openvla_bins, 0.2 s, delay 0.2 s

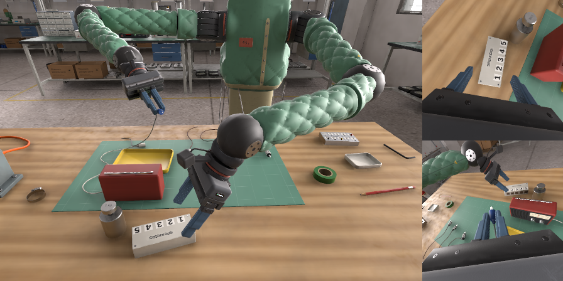R -151 -92 662, 53 77 -35, -83 37 -43, 14. L -59 158 502, -55 79 27, -30 -48 82, 84. Camera 1276, 0 -86 -51

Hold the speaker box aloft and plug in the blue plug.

128 128 128 128 128 128 0 127 138 134 128 128 128 194
